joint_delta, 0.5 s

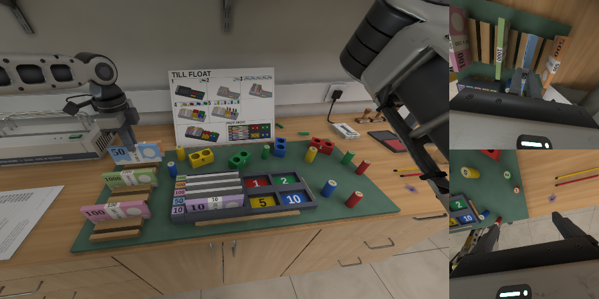R joints 110 0 90 82 70 93 97, 381 -527 222, 0 0 -100, 0 -100 0, 110. L joints 110 34 -116 77 110 -80 -53, 532 212 133, 0 0 -100, 100 -1 0, 11. Torso joints 433. Base. Camera 124 -11 435, 76 -10 -65, -13 -99 0

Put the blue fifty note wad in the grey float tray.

R499500501501501499499500 L567448534647536492688489 T501 B500500500
